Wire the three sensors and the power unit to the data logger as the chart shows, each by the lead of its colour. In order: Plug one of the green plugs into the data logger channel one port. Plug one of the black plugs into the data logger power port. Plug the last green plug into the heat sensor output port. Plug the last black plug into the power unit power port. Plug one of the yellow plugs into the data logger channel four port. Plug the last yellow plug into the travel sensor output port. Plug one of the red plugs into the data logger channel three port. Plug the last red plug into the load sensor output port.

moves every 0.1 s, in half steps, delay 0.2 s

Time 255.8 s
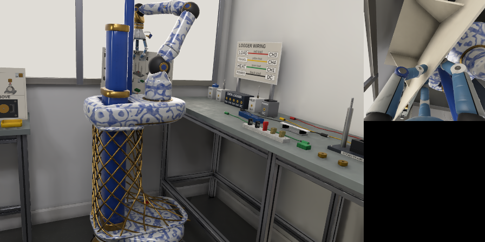C514 R438510702501600499528499404018t500500643i521514647m479514647e510448665

R424550508502474500500e451510564
R448566506502482502500e465516553
R476584503500490502500
R490598500
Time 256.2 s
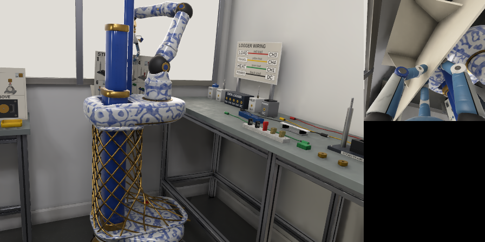C514 R425520704501600499543499410017t500500643i521514647m479514647e500449677

R498604500
R500606500
R500604500
R500604500
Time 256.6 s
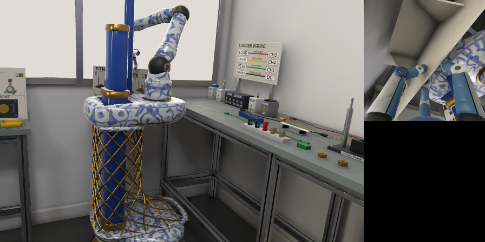C514 R423542705501600499545498410018t500500643i521514647m479514647e496452683

R500604500e474528546
R500604500e468530547
R500604500e457528543
R500604498
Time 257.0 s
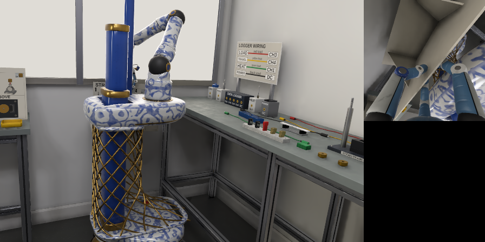C514 R423564705501600499545499410017t500500643i521514647m479514647e490458693

R500604498
R502604500
R500602500
R500604500
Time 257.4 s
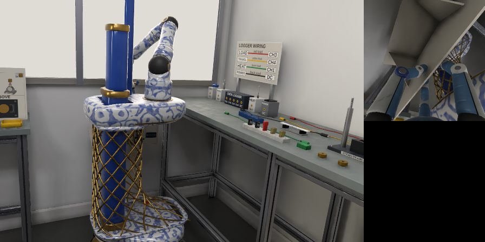C514 R423587705501600499544499410017t500500643i521514647m479514647e480467703

R502604500
R502604500e461578540
R500604500
R500602500
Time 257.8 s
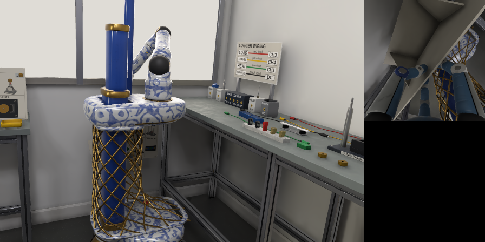C514 R423613705500600499545499410017t500500643i521514647m479514647e471482713

R500604500
R500604500
R500606502
R500604502
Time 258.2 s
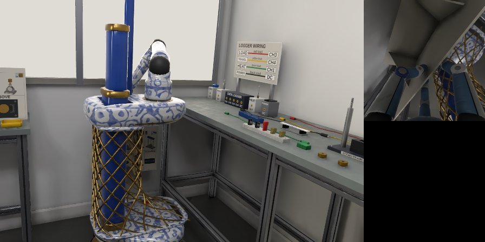C514 R423632706500600499544499410017t500500643i521514647m479514647e464501719

R500604500
R502602500
R502590500
R500574502
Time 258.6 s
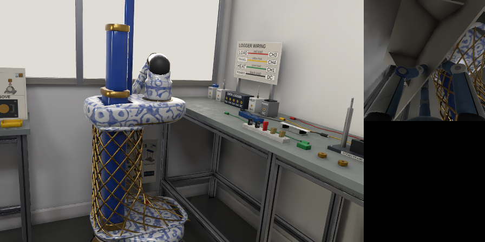C514 R423655706500600499544499410017t500500643i521514647m479514647e461522721

R500542502
R500514500
hold
hold
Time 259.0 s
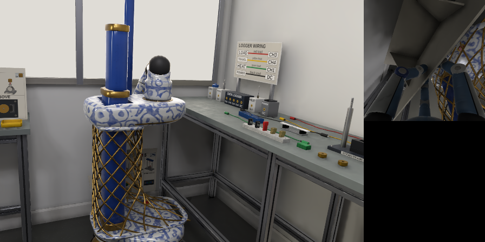C514 R423665706500600500544500410017t500500643i521514647m479514647e459532720

hold
R502502500
R502512500e500514500
R500524500e500526500
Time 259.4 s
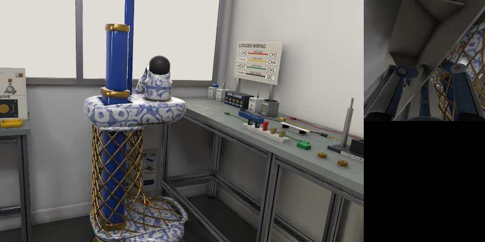C514 R423666706500600500544500410018t500500643i521514647m479514647e460532720

R500534500e500536500
R500542500e500542500
R500550500e500552498
R500540500e500542500
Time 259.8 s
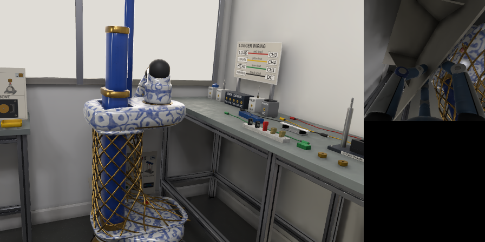C514 R423673706500600500544500410017t500500643i521514647m479514647e459539720

R500536500500500500500e500538500
R500536500e500536500
R500536502e500536500
R500534500e500536502
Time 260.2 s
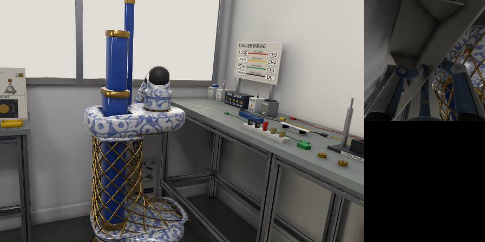C514 R423682706500600500544500410017t500500643i521514647m479514647e459548719

R500536500e502538502
R500540500e500542500
R500538500e500540500
R500540500e500540500
